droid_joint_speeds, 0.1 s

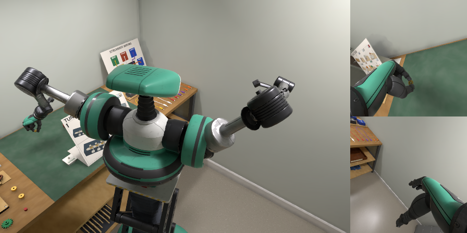R joints 15 147 -28 112 -28 35 163, 387 -450 420, 0 0 -100, 100 0 0, 96, tips 15 -12 123, 21 106 124, 4 106 125, -13 107 122, -28 104 102. L joints 13 115 -76 94 61 -40 125, 115 760 117, -3 7 -100, 29 -96 -7, 3, tips 15 -34 124, 16 -60 125, 6 -44 63, -10 -43 56, -22 -42 51. Torso joints 401. Base. Camera -638 -294 1092, 75 22 -62, 31 -95 5

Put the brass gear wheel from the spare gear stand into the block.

[0.09, 0.02, -0.05, 0.05, 0.00, 0.01, -0.02, 0.00, 0.000, 0.000, 0.000, 0.000, 0.000, 0.000, 0.000, 0.000, 0.000, 0.000, 0.000, 0.000, 0.000, 0.000, 0.000, 0.00, 0.03, -0.05, 0.03, -0.02, 0.05, 0.04, 1.00, 0.011, -0.013, 0.004, 0.000, 0.000, 0.000, 0.000, 0.000, 0.000, 0.000, 0.000, 0.000, 0.000, 0.000, 0.000, 0.000, 0.141, 0.002, -0.18]
